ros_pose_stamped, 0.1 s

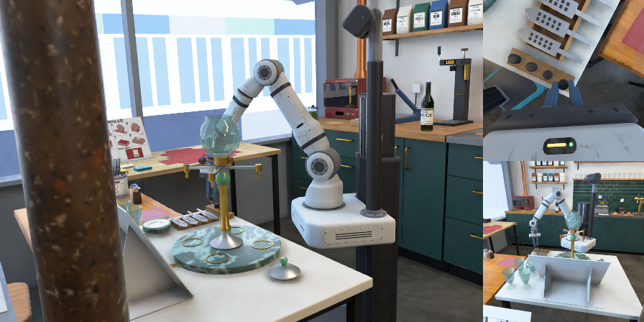R 484 -176 64, 14 22 -97, 86 -52 0, 19. Base. Camera 496 1560 557, -8 -98 -20, -99 9 -5
pose: {position: {x: 0.4838, y: -0.1764, z: 0.0639}, orientation: {x: -0.864, y: -0.487, z: -0.115, w: 0.063}}
gripper: {position: 0.0191}
base: {forward: 0.0000, left: 0.0000, turn_left: 0.000}

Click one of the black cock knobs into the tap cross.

pose: {position: {x: 0.4883, y: -0.1570, z: 0.1017}, orientation: {x: -0.828, y: -0.545, z: -0.107, w: 0.073}}
gripper: {position: 0.0000}
base: {forward: 0.0001, left: 0.0000, turn_left: 0.000}
